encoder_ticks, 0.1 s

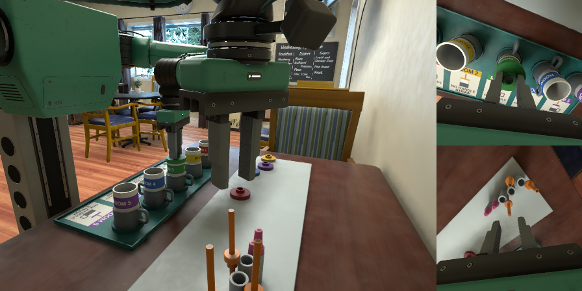R joints 96 39 -95 74 -85 89 -113, 712 -289 217, 0 1 -100, -53 -85 -1, 29. L joints 86 22 -97 116 82 -84 -77, 445 13 114, 0 0 -100, 15 -99 0, 23. Torso joints 599. Base. Camera 791 -539 326, -36 89 -28, 93 38 2
3135,2492,969,2892,1078,3066,763,29,3022,2299,941,3364,2982,1094,1173,23,599,0,0,2048

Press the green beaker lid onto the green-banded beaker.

3134,2490,968,2889,1079,3066,761,29,3011,2300,933,3359,2969,1102,1169,13,598,0,0,2048
